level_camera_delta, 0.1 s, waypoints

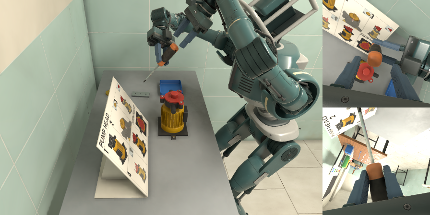R 16 426 878, 6 55 -83, 76 51 40, 27. L 77 337 874, -57 82 3, -30 -25 92, 55. Base. Camera 808, 2 59 80, 100 -3 0

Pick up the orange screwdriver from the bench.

R499500500500500500474 L500500501500500500500 B501500500
